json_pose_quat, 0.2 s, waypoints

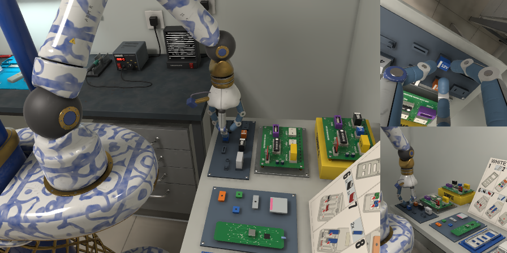R 391 238 44, 1 0 -100, 11 99 1, 24, tips 0 -20 146, 18 10 147, -17 10 147. Base. Camera 446 -527 629, -16 79 -59, 99 12 -11
{"arm": {"position": [0.391, 0.238, 0.044], "rotation": [0.004, 0.053, 0.999, 0.003], "gripper": 0.024, "thumb": [0.000, -0.020, 0.146], "index": [0.018, 0.010, 0.147], "middle": [-0.017, 0.010, 0.147]}, "base": [0.000, 0.000, 0.000]}

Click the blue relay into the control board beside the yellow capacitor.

{"arm": {"position": [0.389, 0.236, 0.024], "rotation": [0.004, 0.054, 0.999, 0.003], "index": [0.017, 0.010, 0.146]}}
